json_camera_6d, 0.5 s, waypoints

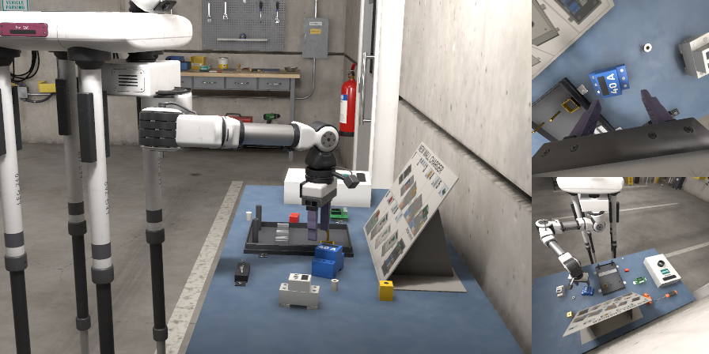R 125 125 1461, -1 97 24, -43 22 -88, 70. Base. Camera 584, 1 -97 -24
{"arm": {"position": [0.125, 0.125, 1.461], "rotation": [0.905, 0.110, -0.411, -0.426, 0.217, -0.878], "gripper": 0.070}, "base": [0.000, 0.000, 0.000]}

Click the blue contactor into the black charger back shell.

{"arm": {"position": [0.152, 0.142, 1.475], "rotation": [0.909, 0.107, -0.403, -0.417, 0.218, -0.882], "gripper": 0.070}, "base": [0.000, 0.000, 0.000]}
